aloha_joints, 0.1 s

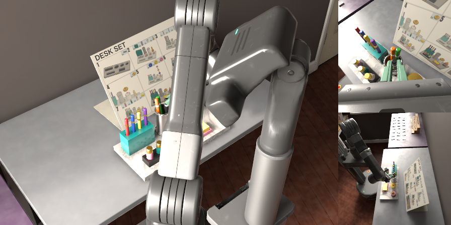R joints 49 50 77 49 67 -120, 478 -315 961, 49 50 -71, 71 -71 -1, 11. Torso joints 528. Base. Camera -416 381 1926, 59 -45 -67, -62 -78 -2
[0.864, 0.880, 1.350, 0.858, 1.173, -2.101, 0.10, 0.528, 0.000, 0.000, 0.000]

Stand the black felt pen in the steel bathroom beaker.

[0.865, 0.879, 1.353, 0.862, 1.169, -2.109, 0.23, 0.528, 0.000, 0.000, 0.000]
